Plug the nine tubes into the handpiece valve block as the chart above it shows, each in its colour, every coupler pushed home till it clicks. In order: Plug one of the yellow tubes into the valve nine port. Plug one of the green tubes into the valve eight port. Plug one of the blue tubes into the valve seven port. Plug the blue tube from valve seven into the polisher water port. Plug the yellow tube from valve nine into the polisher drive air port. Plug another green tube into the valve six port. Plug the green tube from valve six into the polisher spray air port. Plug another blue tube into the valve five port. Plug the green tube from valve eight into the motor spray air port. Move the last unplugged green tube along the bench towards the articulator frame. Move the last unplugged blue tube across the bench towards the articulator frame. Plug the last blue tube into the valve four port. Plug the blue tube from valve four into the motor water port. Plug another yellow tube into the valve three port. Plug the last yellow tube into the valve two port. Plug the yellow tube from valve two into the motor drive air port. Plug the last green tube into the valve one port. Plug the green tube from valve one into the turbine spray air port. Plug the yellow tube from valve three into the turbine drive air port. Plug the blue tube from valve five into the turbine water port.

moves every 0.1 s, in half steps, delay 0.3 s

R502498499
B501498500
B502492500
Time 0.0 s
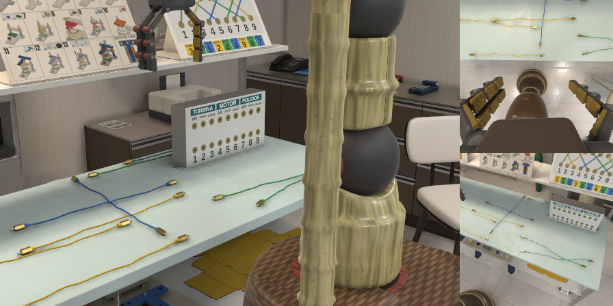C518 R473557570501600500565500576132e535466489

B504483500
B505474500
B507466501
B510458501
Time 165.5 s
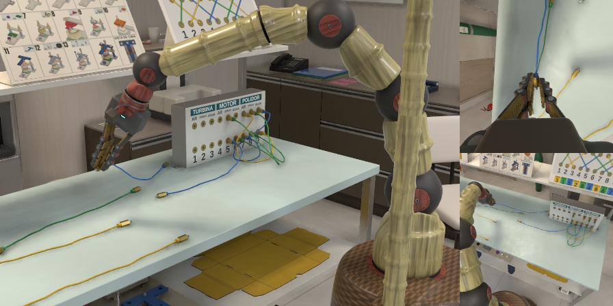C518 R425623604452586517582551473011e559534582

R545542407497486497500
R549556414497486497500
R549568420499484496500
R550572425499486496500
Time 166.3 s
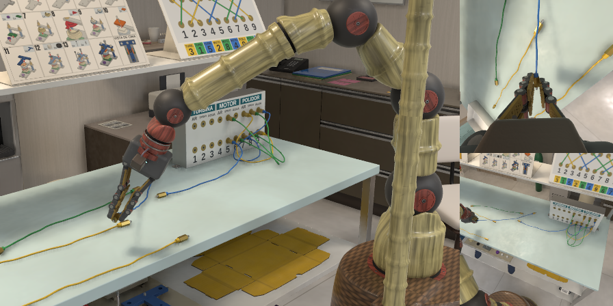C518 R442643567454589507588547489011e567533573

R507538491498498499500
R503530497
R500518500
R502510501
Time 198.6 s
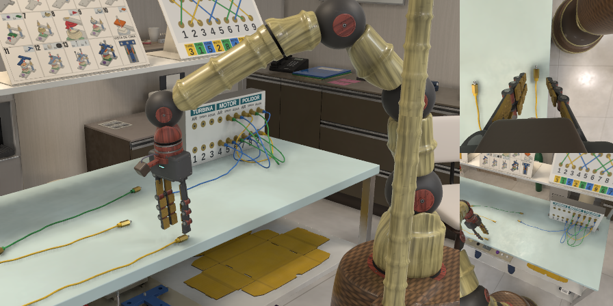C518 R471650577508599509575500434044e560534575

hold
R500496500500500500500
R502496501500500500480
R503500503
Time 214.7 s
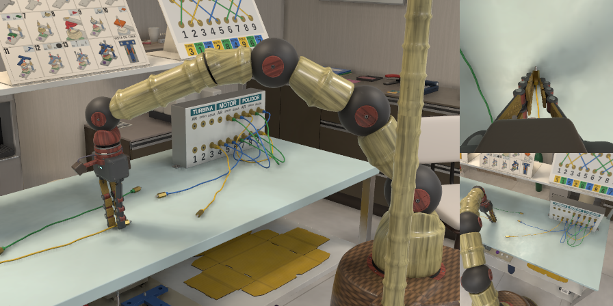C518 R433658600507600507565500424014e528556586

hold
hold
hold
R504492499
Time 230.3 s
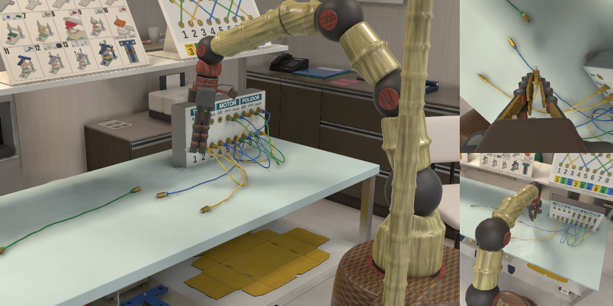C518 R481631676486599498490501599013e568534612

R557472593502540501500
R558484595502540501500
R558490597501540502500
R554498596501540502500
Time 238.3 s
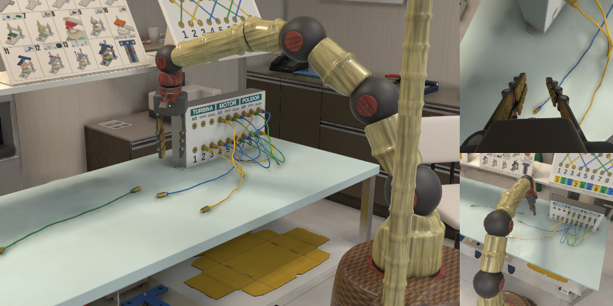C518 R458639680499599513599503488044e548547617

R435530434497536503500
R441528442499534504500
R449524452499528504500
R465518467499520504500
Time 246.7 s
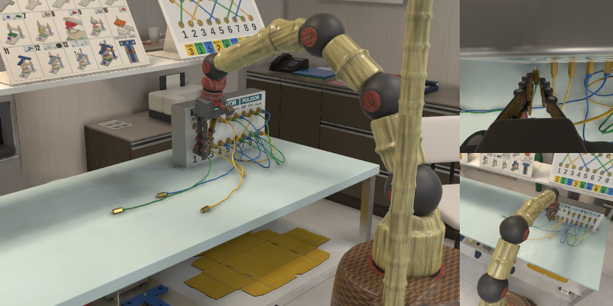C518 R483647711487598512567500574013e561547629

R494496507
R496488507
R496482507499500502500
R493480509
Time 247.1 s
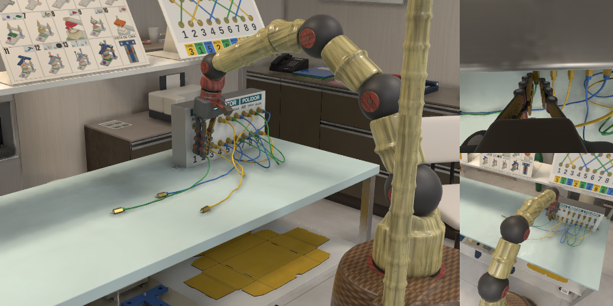C518 R481647712487598513568499573013e559548630

R491484510
R490486512
R490490512
hold
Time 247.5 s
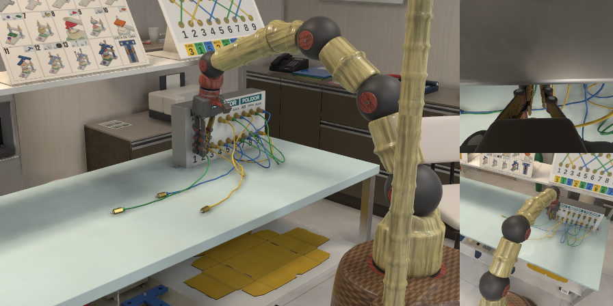C518 R481647712488599511568500573013e558549631

R493492509
R496494507
R493494509
R493494510
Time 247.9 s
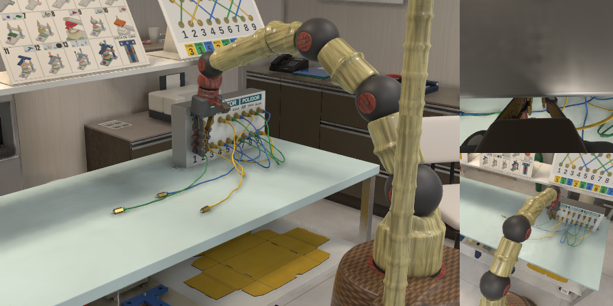C518 R480647713488599511568500573013e558550632

R490494512
R490492512
hold
hold
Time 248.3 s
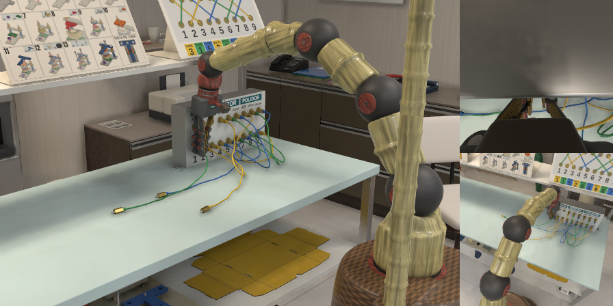C518 R480647713488599511568500574013e557550632

R496494505
R504496499
R505496497
R505494497
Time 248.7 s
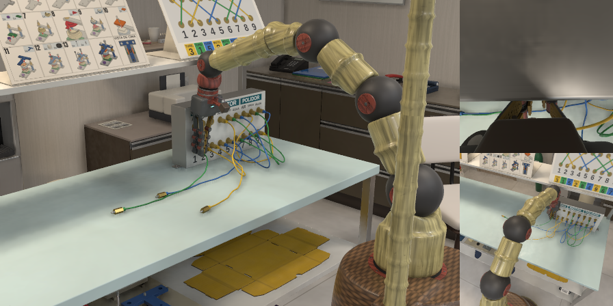C518 R480647713489599510568500574013e557551633

hold
hold
hold
R505494497502500501510
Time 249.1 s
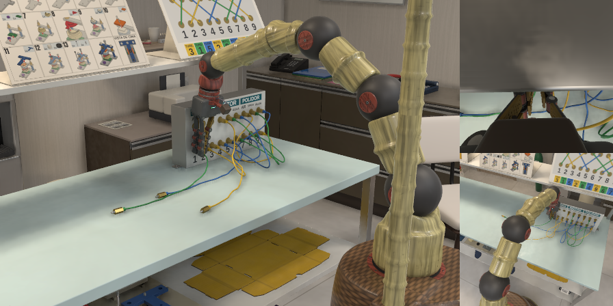C518 R480647713487598512568500573013e559549631

hold
hold
R502494499
hold
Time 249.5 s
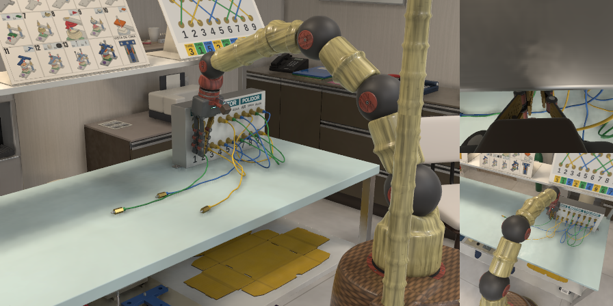C518 R480647713487598513568500574013e559548631

hold
R502496499
R505490497
R506480493
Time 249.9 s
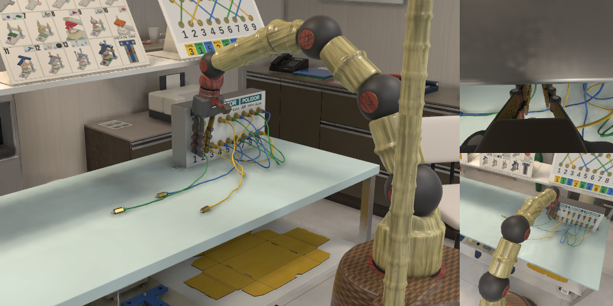C518 R480647713487598513568500573023e559548630

R510466486
R513454475498496499521
R506444456498488499500
R492442440498480499500
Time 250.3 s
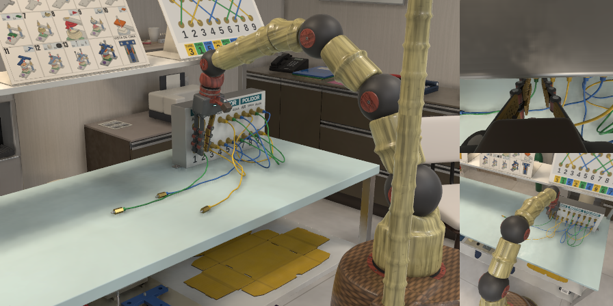C518 R481644712487598513568500573023e560547630

R472446424499470498500
R456454413499464498500
R447464408499460498500
R446474410499460498500
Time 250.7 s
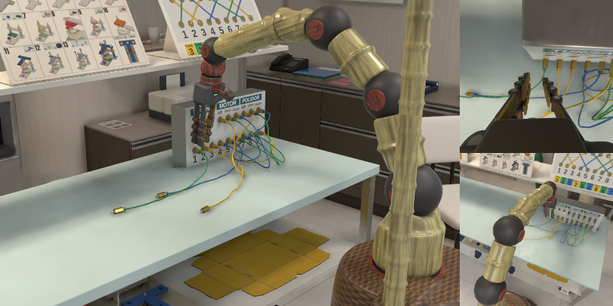C518 R481634703486598511560500580031e563542624

R448492411499458498500
R448512413499458498500
R450532413499458498500
R450542413498460499500
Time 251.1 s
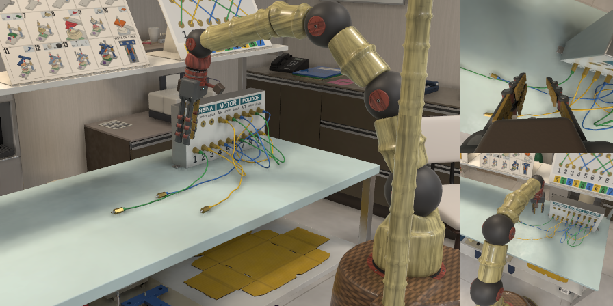C518 R470628684485599507536499593044e561539616

R450546413498460499500
R450544413499460498500
R448540413499458498500
R448536411498458499500
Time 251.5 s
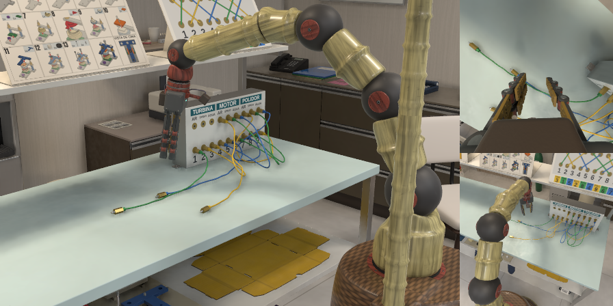C518 R458635666486599502507499600044e556540611

R447528408500458500500
R447520408501460498500
R446514410501460498500
R449514415500460500500
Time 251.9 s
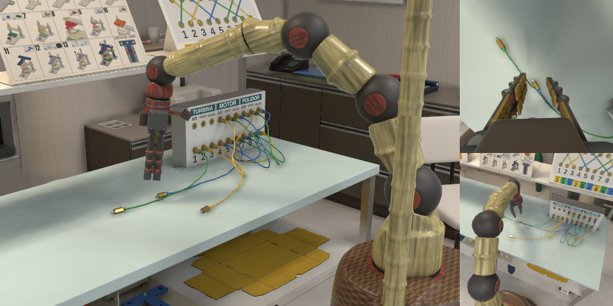C518 R447644648488599497477500597044e548544607

R459518430500462500500
R473522449500466500500
R487522473500476500500
R497516489500484500500
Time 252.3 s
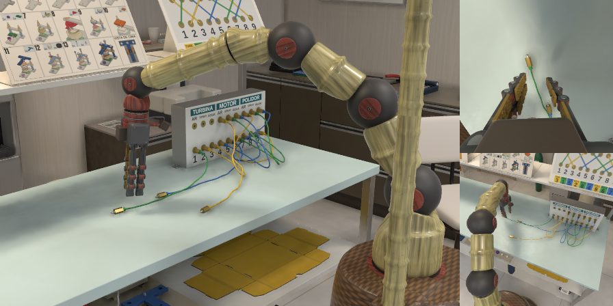C518 R436648630491599496450499587044e539549602

R502508499
hold
hold
hold
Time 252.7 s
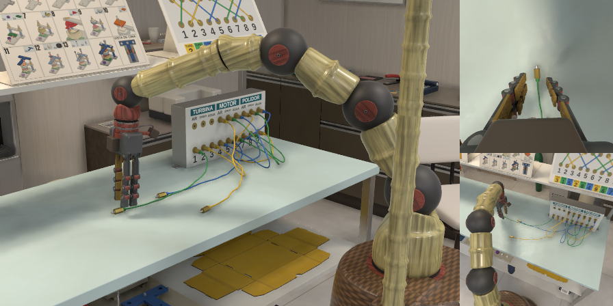C518 R433653625493600495437500577044e535552600

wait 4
R503500503499500502480
R503506505498498501500
R501512504
R499516502
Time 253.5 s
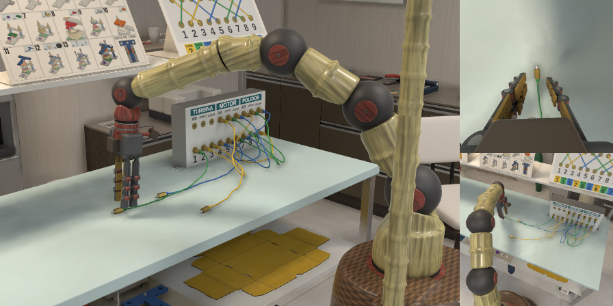C518 R433653625492600494437500578044e535552600

R502516501
R504514501
R504510501
R502506499
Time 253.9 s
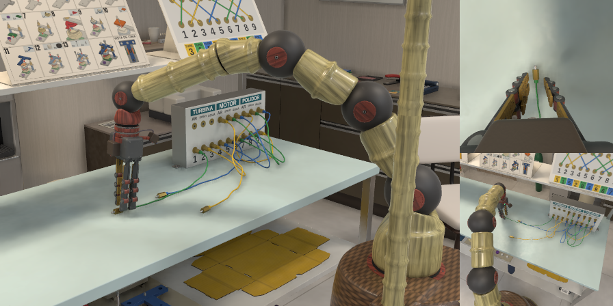C518 R432657626492599493436500577025e533554601

R502502499
R502502499500500500476
hold
hold
hold
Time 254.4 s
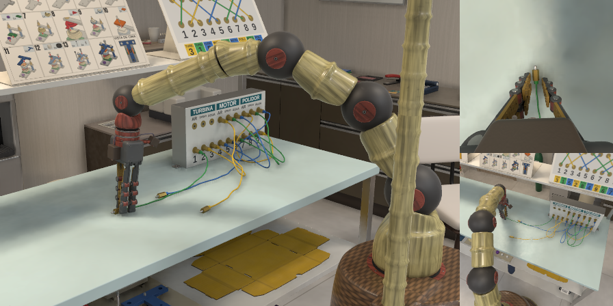C518 R432658626492599493436500577024e533555601

hold
hold
hold
hold
hold
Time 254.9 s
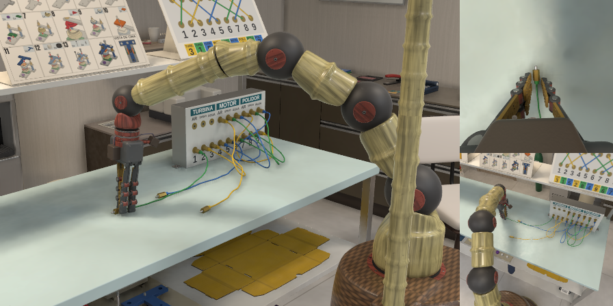C518 R432658626493600493436501577018e533555601

hold
hold
hold
R504490501
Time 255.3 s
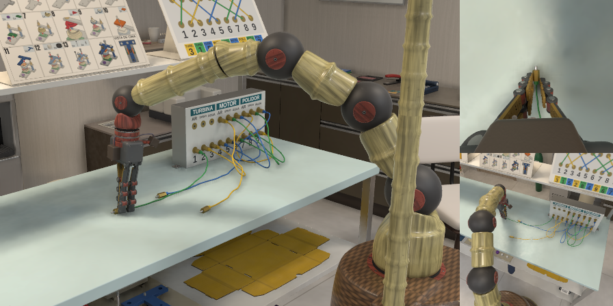C518 R432658626493599493436500577014e533555601

R505480504
R513468512500504500500
R523460523500510500500
R538454544499520502500
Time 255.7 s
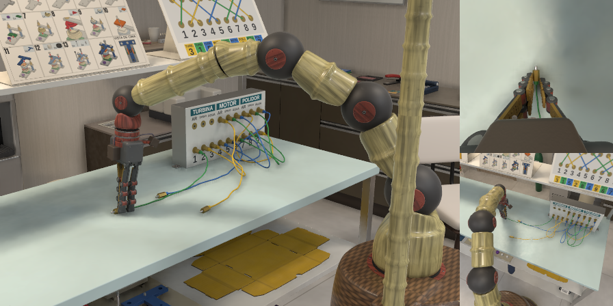C518 R432658626492599493436500577013e533555601

R551454564499528502500
R561458579498534501500
R565462587498536499500
R567460587500538500500
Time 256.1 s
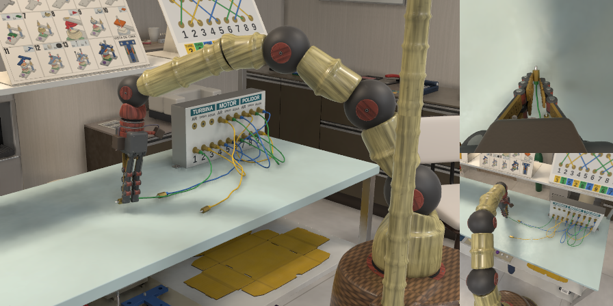C518 R437651632491599494444500583013e540549603

R567456587500540500500
R569452586499540502500
R567450585499538502500
R566446585501538502500
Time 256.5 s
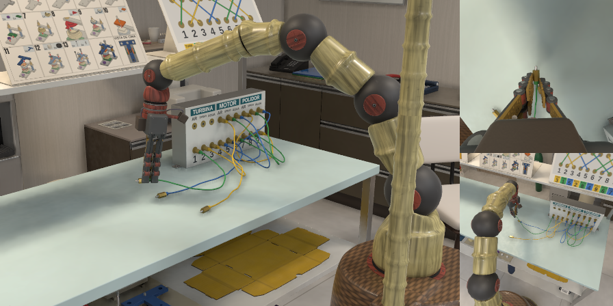C518 R449644647489599495464501593013e548544607

R564446582502538501500
R564446584500540500500
R566448585500540500500
R567454587501540502500
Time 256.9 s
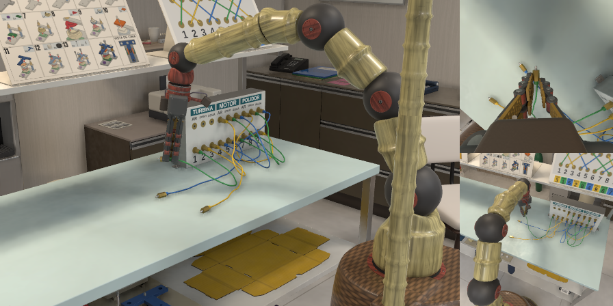C518 R462634665486599498491501600013e558539611

R569462588501538502500
R571472588501538502500
R570482590502538501500
R566492591502540501500
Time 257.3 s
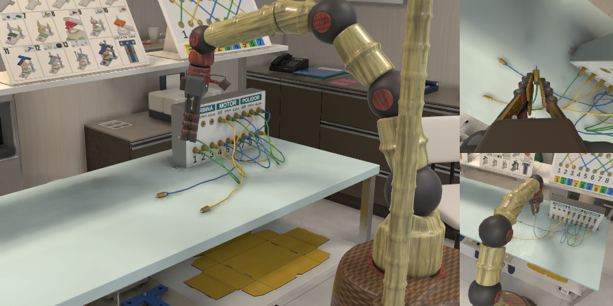C518 R477624685484599503523501597013e567536615

R556500588502540501500
R534512578502536501500
R513522564504530501500
R491526547504522501500
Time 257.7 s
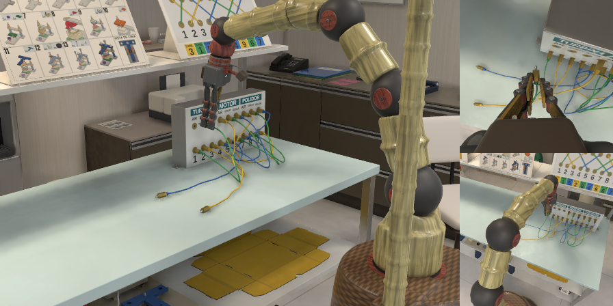C518 R489621701484599507546501589013e570536620

R481522532502514501500
R481512517
R489504509502502501500
hold
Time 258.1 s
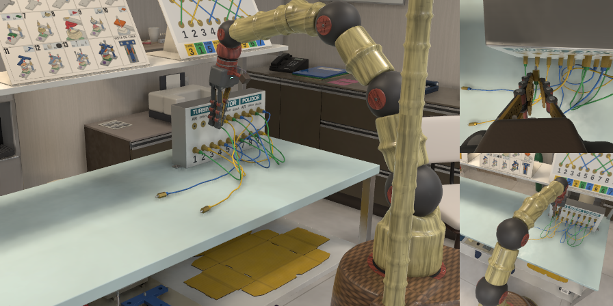C518 R492626716486598511565501576013e567541628

hold
hold
R501498498
hold
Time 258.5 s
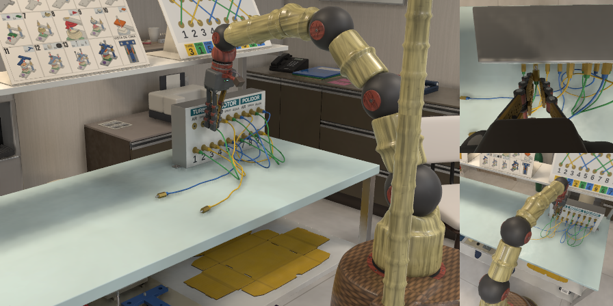C518 R490627718486598512567500575013e566543629

hold
R501496496
hold
hold
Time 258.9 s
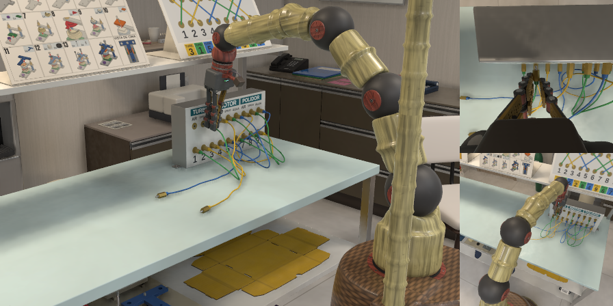C518 R490627718486598512567500575013e566543629

R501498498
hold
hold
R498496501
R495498503
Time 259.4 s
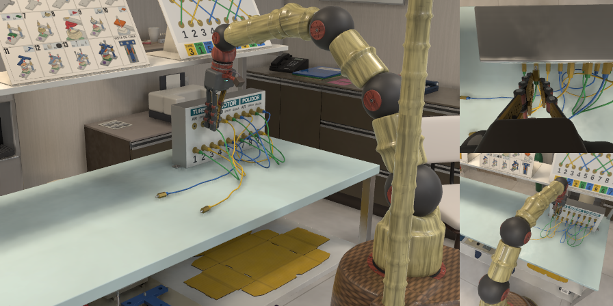C518 R490627718486598512566500575013e566543629

R492498506500502500500
R492496506
R494486507
R495480505
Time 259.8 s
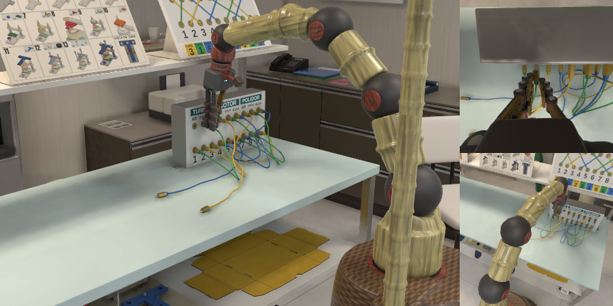C518 R489627718486598512566500575013e565543630

R494480507
R492482508
R489488509
R489492509
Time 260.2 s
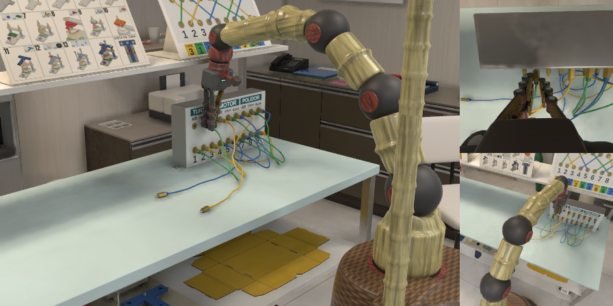C518 R488627719488599511567500574013e563545632

R489494509
R492496506
R494496507
R492498506
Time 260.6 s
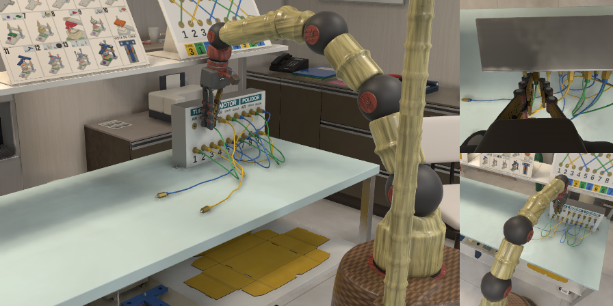C518 R487627720488599511567500574013e562546633

R492496508
R489496509
R489496511
hold
